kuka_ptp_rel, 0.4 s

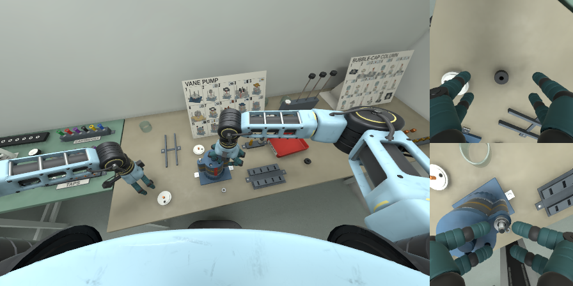R joints 77 27 -97 109 -104 83 11, 381 -45 918, -2 -1 -100, -31 -95 2, 24, tips 19 -20 109, 19 20 109, -19 19 109, -19 -20 109. L joints 84 80 -122 126 -115 61 95, 321 308 849, 0 0 -100, 75 66 0, 89, tips 18 53 131, 19 -52 131, -19 -52 131, -19 52 132. Torso joints 761. Base. Head 0 57. Camera 123 1 1448, 54 0 -84, 0 -100 0

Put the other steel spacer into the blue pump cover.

R: PTP_REL {A1 1.49, A2 0.70, A3 0.09, A4 8.49, A5 0.41, A6 2.01, A7 7.46}
R: GRIP(24.0)
L: PTP_REL {A1 0.02, A2 0.07, A3 0.00, A4 0.07, A5 -0.02, A6 0.02, A7 -0.01}
